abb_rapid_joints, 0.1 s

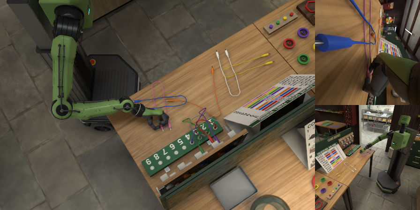R joints -21 55 107 -33 -2, 463 -472 822, 41 -67 -62, 86 52 1, 4, tips 17 33 106, 18 62 108, 7 43 74, -10 40 66. Torso joints 674. Base. Camera 555 -1004 2512, -7 36 -93, 100 3 -6
MoveAbsJ [-21.3,55.5,107.1,-32.8,-2.3], vmax, fine, tool0;
g_MoveTo 4.2;
Set_thumb [16.7,33.3,106.2];
Set_index [17.9,62.0,107.6];
Set_middle [6.6,43.1,74.1];
Set_ring [-10.4,40.2,66.0];
Set_torso [674.1];
Set_base [0.0,0.0,0.0];

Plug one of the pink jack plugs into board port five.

MoveAbsJ [-21.1,55.1,106.4,-32.5,-2.6], vmax, fine, tool0;
g_MoveTo 0.1;
Set_thumb [17.6,35.2,106.3];
Set_index [18.9,57.0,107.6];
Set_middle [6.5,43.1,74.3];
Set_ring [-10.4,40.2,66.1];
